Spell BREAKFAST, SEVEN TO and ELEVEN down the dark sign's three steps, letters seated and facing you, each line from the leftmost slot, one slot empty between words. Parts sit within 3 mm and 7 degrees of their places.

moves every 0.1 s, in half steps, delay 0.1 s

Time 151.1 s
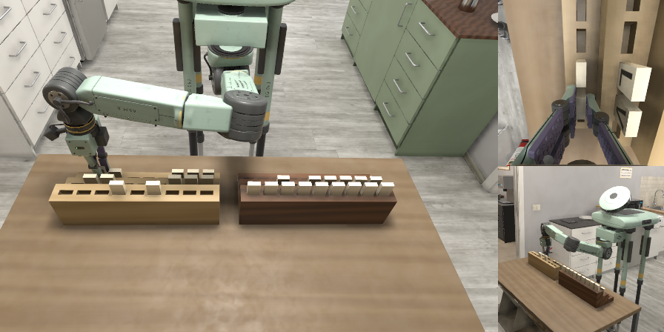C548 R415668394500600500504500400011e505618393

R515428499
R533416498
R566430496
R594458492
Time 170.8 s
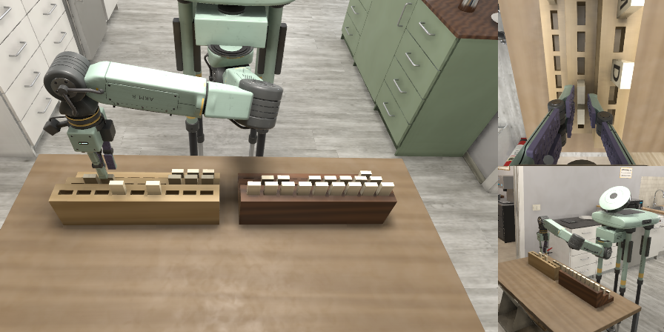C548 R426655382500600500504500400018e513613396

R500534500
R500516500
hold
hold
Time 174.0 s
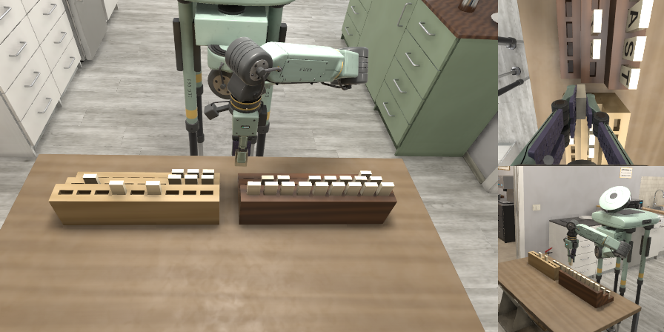C548 R509647392499600500504500400011e573616444

R612510514e526502593
R612510514e518498591
R614512513e513500586
R612510514e510508572
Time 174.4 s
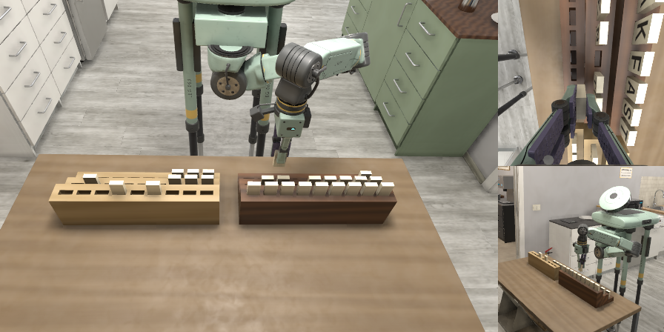C548 R533649395499600500504500400011e580617465

R614510513e502498570
R612510514e500500559
R612510514e502508545
R611516512e496498543
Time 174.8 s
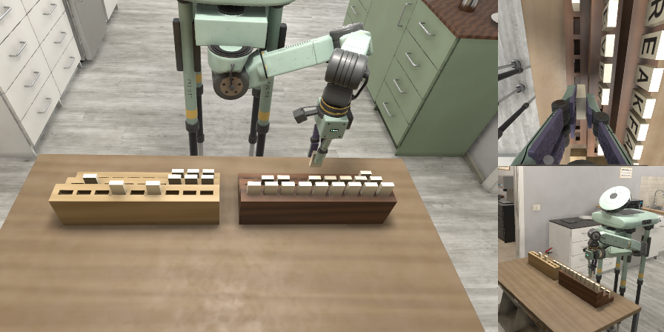C548 R557651398499600500504500400011e581618480

R609524511e495498537
R595540512
R573558508
R540558503
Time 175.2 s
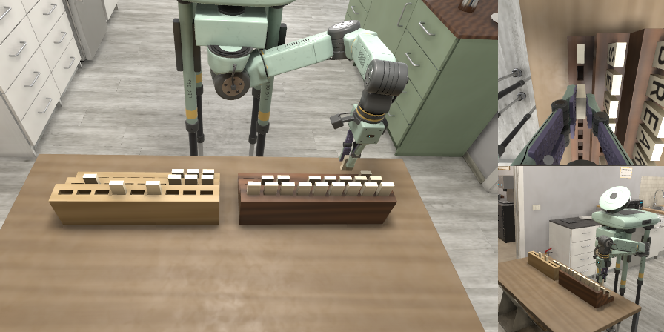C548 R579658401499600500504500400011e581620488

R515546499
R502524499
hold
hold
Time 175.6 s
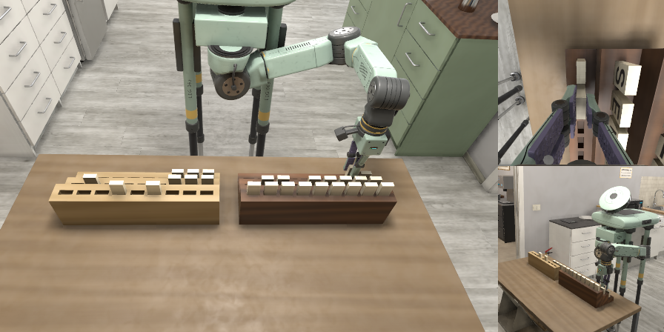C548 R583666401500600500504500400011e582625490

hold
R497502499
R497508499
R498512501
R500512500
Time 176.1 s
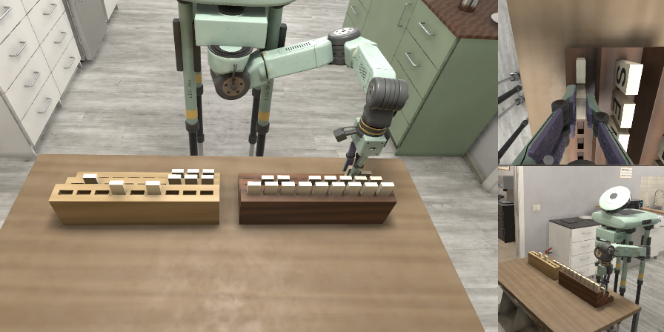C548 R582667401500600500504500400011e582625490

R500510500
R500512500
R500512500
R500512500
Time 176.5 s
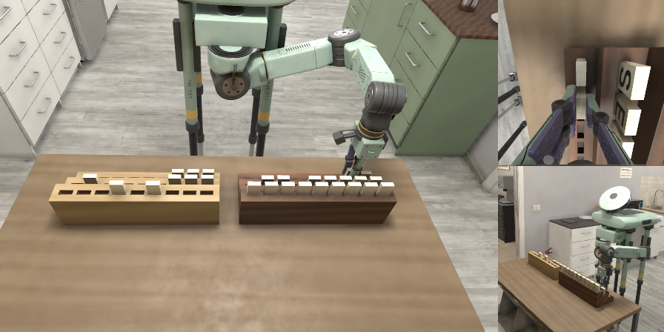C548 R582670401500600500504500400011e583627490

R500512500
R500512500
R500508500
R500504500
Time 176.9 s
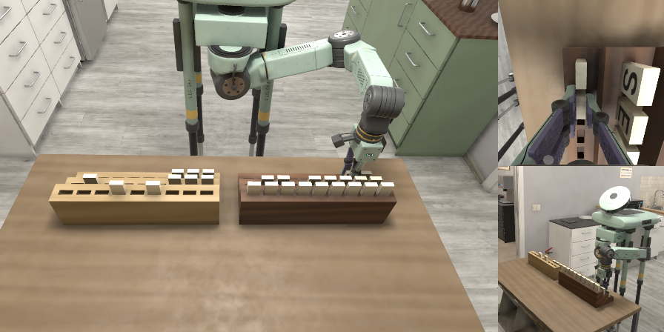C548 R582672401500600500504500400011e583628490

hold
hold
R500502500500500500510
R500502500500500500507
hold
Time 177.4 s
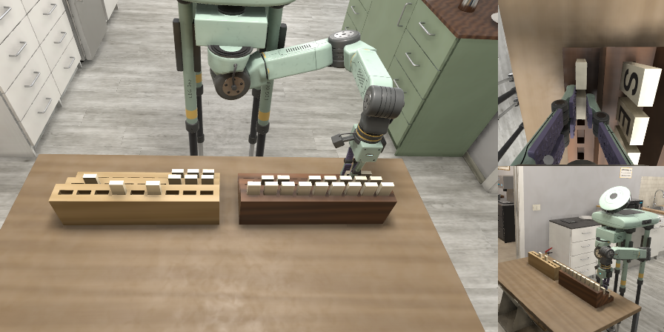C548 R582672401500600500504500400014e583628490

hold
R500490500
R499470498
R487448498
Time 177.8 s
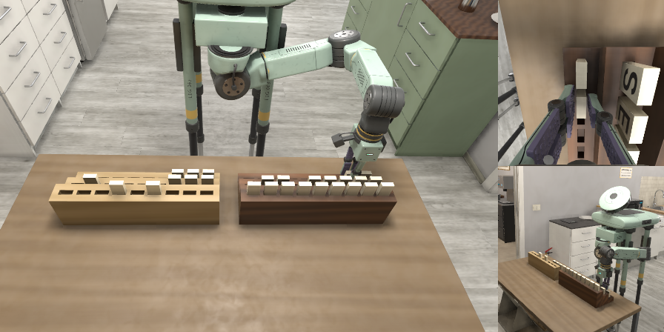C548 R582671401500600500504500400018e583628490

R467430498
R440434499
R412454498
R397478495
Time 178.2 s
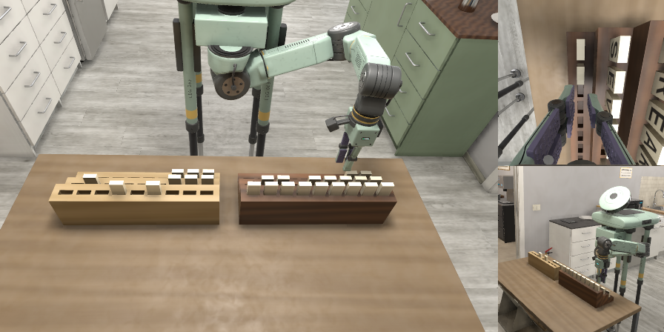C548 R573658401500600500504500400018e581621488

R392490495
R388496495e490470474
R389498497
R386498496e497488454
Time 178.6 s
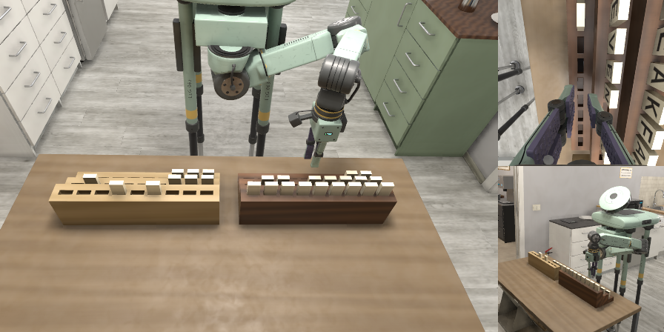C548 R550656400501600500504500400018e579615484

R390498494e503504439
R390498494e498498433
R391498496e495502423
R388498495e487494418
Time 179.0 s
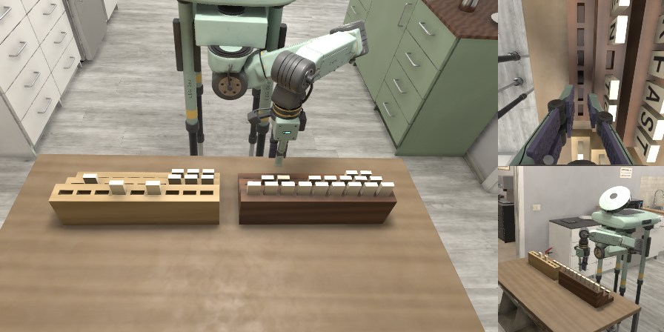C548 R526655399501600500504500400018e578613472

R391498493
R390498494e470480416
R388500495e470498403
R395510496e468516395
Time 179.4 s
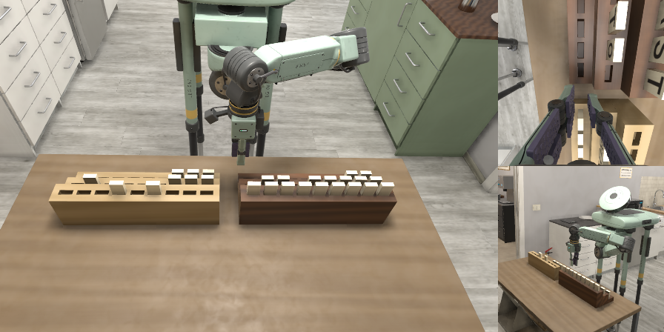C548 R503654398501600500504500400018e574609455

R409524495e466514409
R432534496
R465538499
R490528499
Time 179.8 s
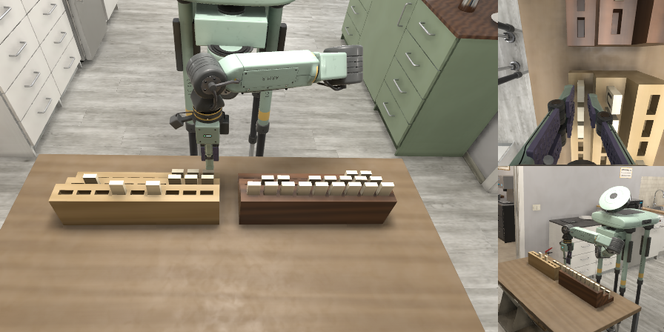C548 R485660397501600500504500400018e566610436

R500514500
hold
hold
hold
R502524499
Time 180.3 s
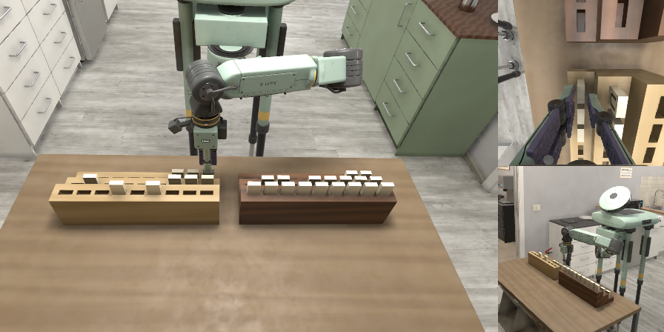C548 R485663397500600500504500400018e566612435

R502546499
R503546501
R501532502
R500516500
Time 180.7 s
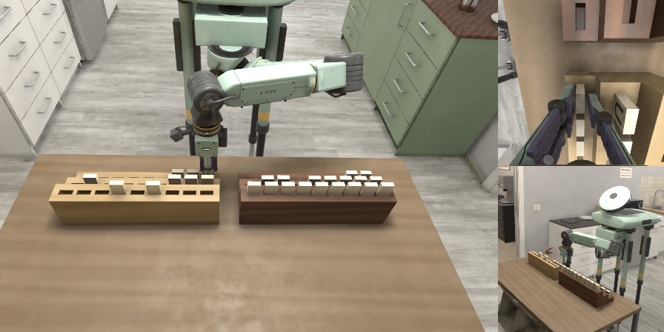C548 R485670397500600500504500400018e567614434

hold
hold
R500500500500500500482
hold
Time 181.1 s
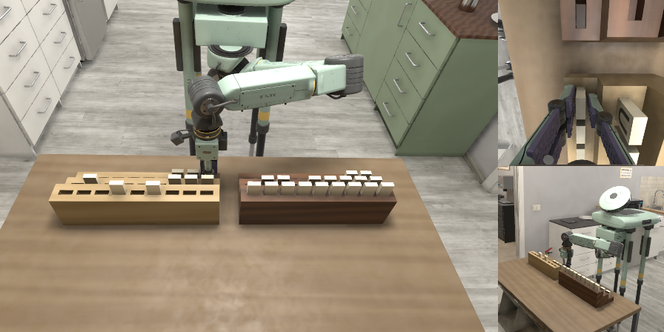C548 R485672397500600500504500400018e568615434

hold
hold
hold
hold
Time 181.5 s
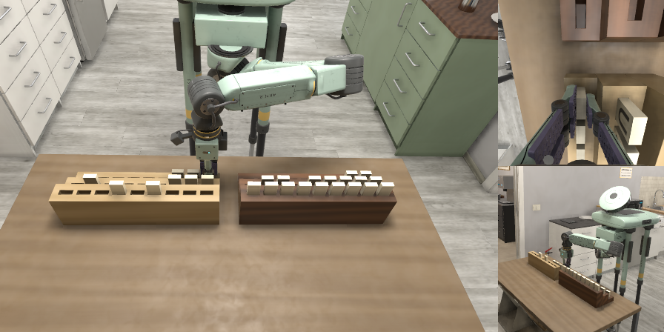C548 R485672397500600500504500400011e568615434

R500498500
R500482500
R500464500
R500450500
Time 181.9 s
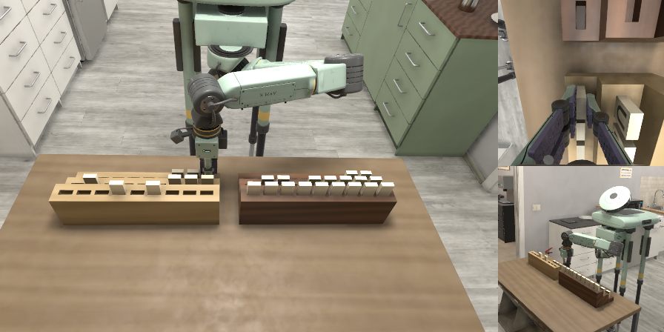C548 R485669397500600500504500400011e568615434

R504446500
R530456500
R560470501
R587484505
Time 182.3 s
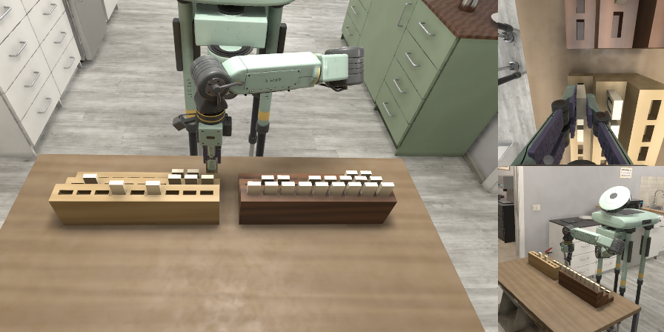C548 R489659397500600500504500400011e568612437

R603492505
R609498504
R609500504e532518587
R609500504e522500595
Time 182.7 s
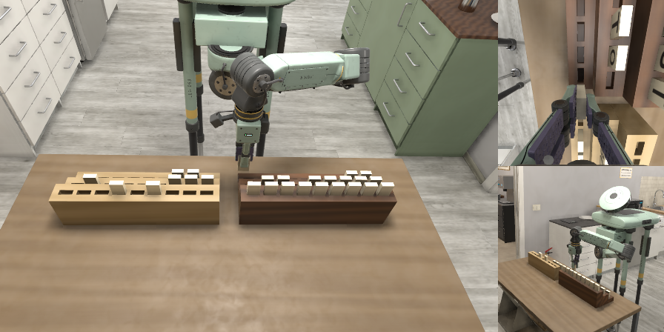C548 R511658398499600500504500400011e578620452

R612500505e513490595
R609500504e508492585
R611500503e508508569
R608500505e502502563
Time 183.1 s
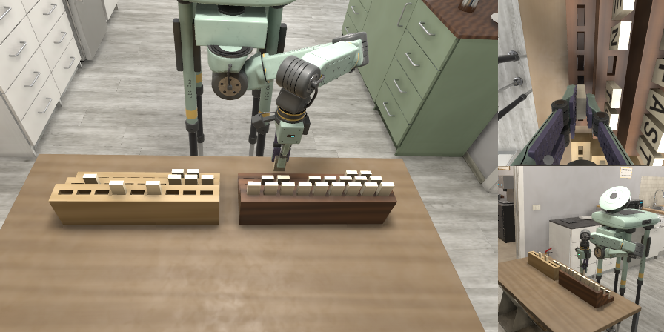C548 R535658399499600500504500400011e581620472

R612500505e496490559
R609500504e498500547
R607506503e500508534
R599520503e495496532
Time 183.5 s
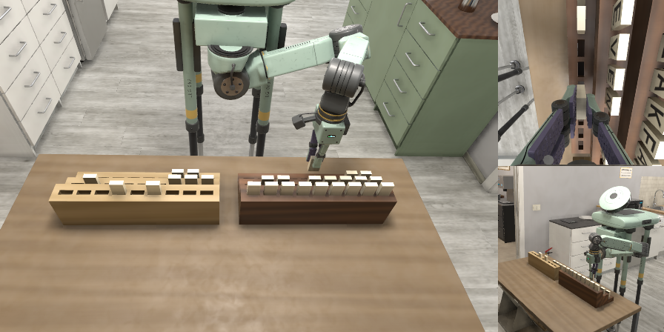C548 R558658400499600500504500400011e581620483

R583532502e496498527
R549536503e501510515
R521534500
R504522498
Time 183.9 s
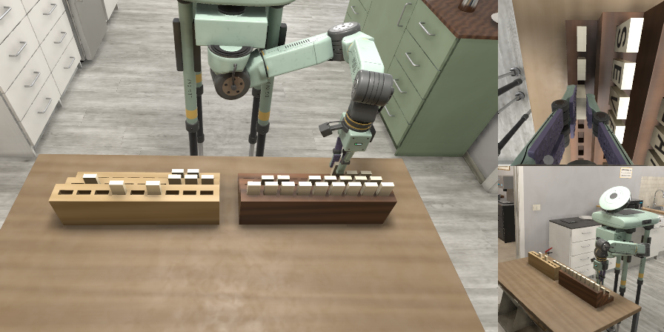C548 R573664401500600500504500400011e581621489

R499508498500500500500
hold
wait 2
R499504498
R497510499
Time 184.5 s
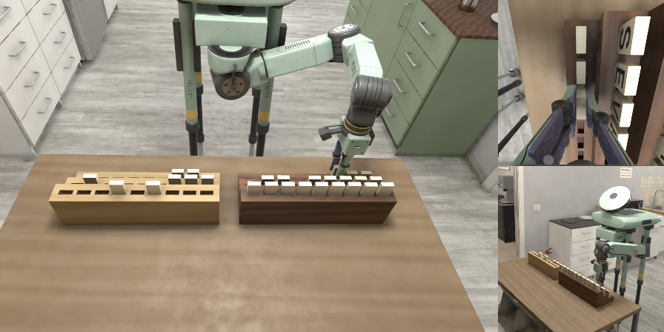C548 R573666401500600500504500400011e582623489

R498512501
R500510500
R500510500
R500512500
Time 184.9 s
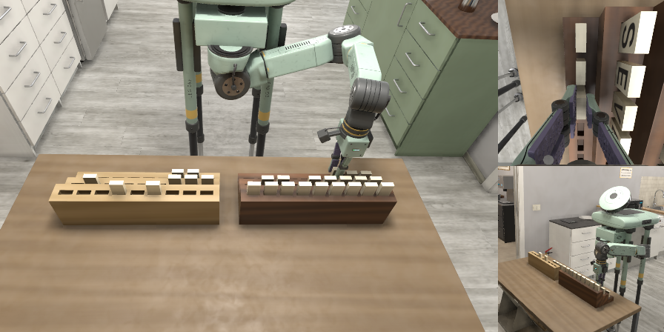C548 R573668401500600500504500400011e582624489

R500512500
R500514500
R500512500
R500510500
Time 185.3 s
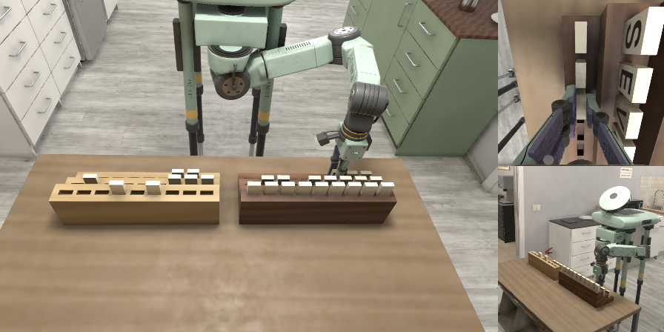C548 R573671401500600500504500400011e582625489

R500506500
hold
hold
R500502500500500500510
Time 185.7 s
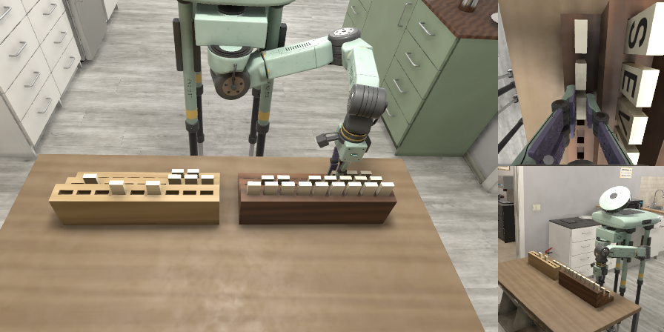C548 R573672401500600500504500400011e582626490

R500502500500500500507
hold
hold
R500494500
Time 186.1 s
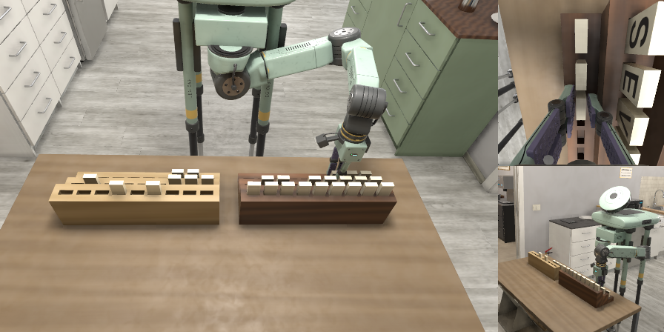C548 R573672401500600500504500400018e582626490

R500474500
R493452499
R470432496
R446428493
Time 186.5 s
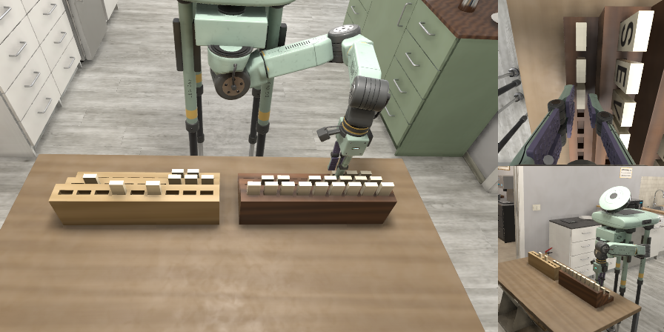C548 R571665401500600500504500400018e582623489

R419444489
R400466488
R389482485
R389490485e499494444
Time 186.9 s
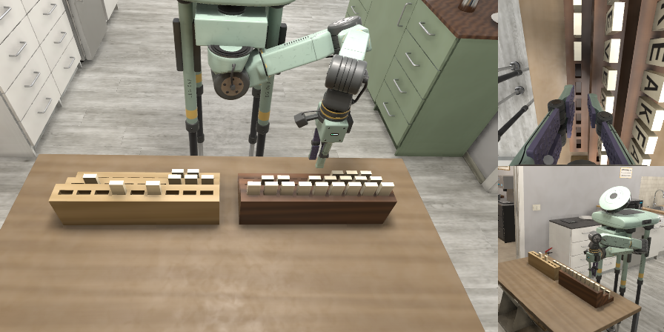C548 R553655399501600500504500400018e579615484

R390492487e498496437
R390492487e498504426
R390490487e494500421
R388492486
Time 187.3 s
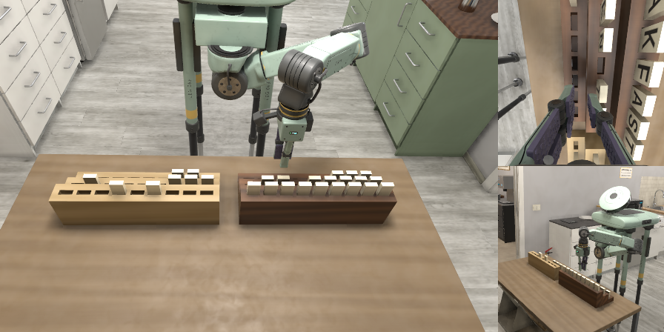C548 R530652396501600500504500400018e578613470

R389492485
R388492486e467480415
R392492486e466492409
R390490487e461502398
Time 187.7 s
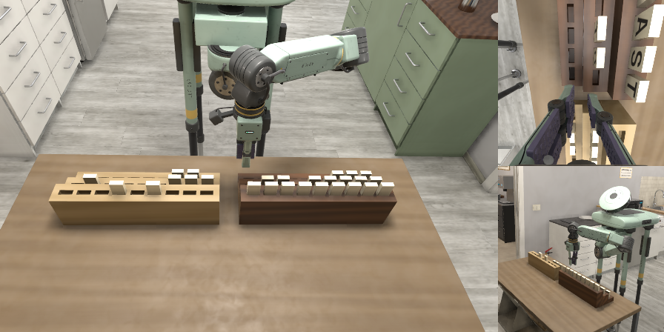C548 R506651393501600500504500400018e573608453

R388490486e450498400
R388492486e441504400
R390492487e434498408
R388490486e425494413
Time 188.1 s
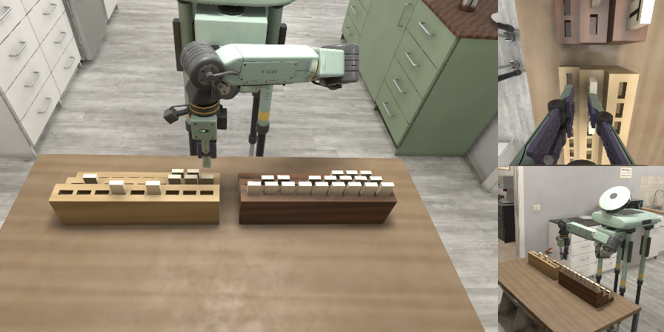C548 R482649390501600500504500400018e562608432

R389490485e420500416
R389492485e413498424
R389492485e409506429
R390490487e404508436
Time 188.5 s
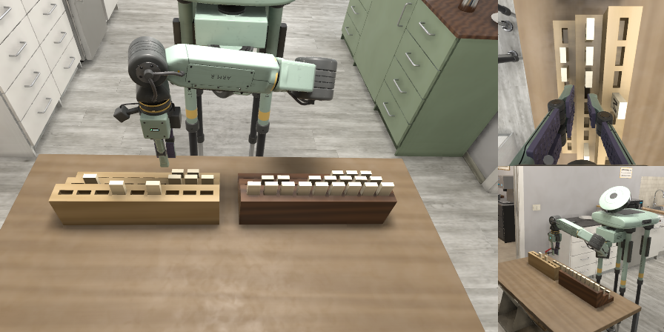C548 R458647387501600501504501400018e544607414

R388490486e400498450
R391492484
R392494486
R392502486
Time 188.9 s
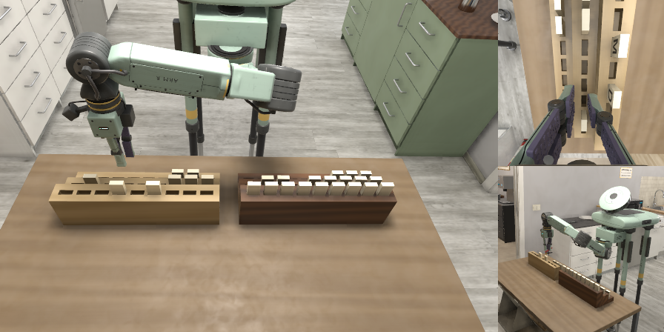C548 R434645384501600501504501400018e523606402

R406522487
R428538489
R461544492
R488536495
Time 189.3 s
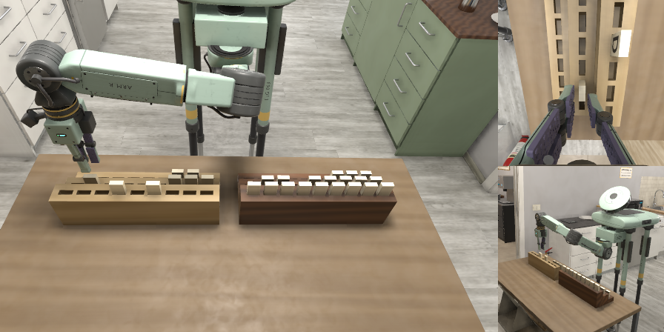C548 R416650382501600501504501400018e503607398

R501520497
hold
hold
R502526499
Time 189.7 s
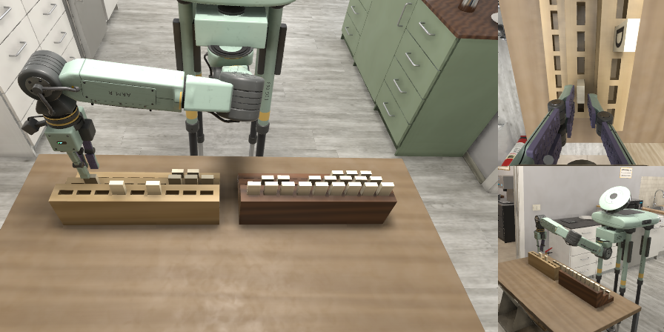C548 R416653382500600500504500400018e503609397

R503550501
R503548501
R500532500
R500516500
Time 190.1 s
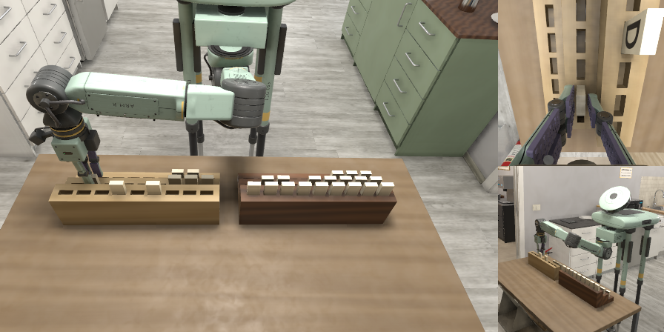C548 R416662382500600500504500400018e504612395

hold
R500500500
R500500500500500500482
hold
hold
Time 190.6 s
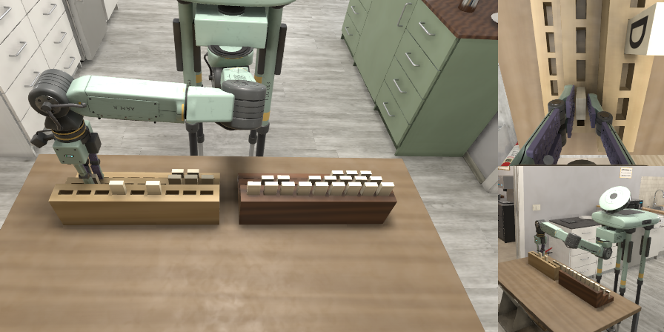C548 R416663382500600500504500400016e505613395

hold
hold
hold
R500496500
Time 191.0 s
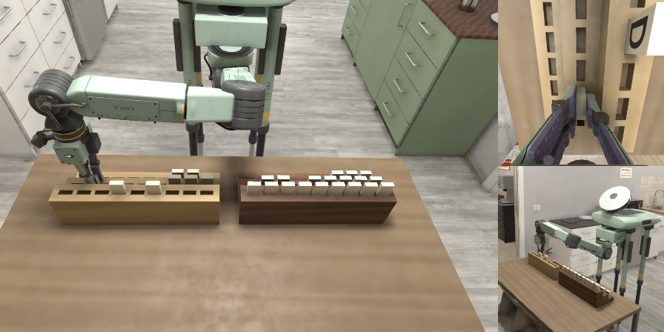C548 R416663382500600500504500400011e505613395

R500482500
R500466500
R500450500
R503442501
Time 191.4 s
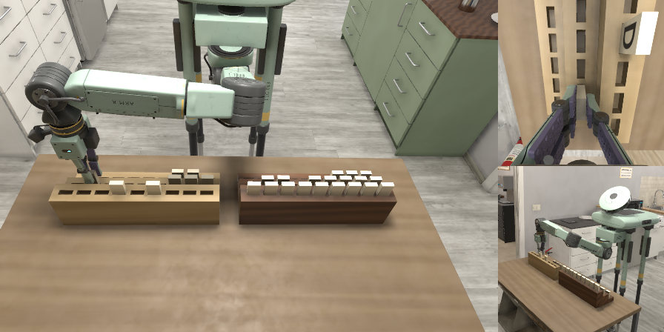C548 R416658382500600500504500400011e504611396

R520432503
R544430506e528496505
R578448510e561512503
R602478512
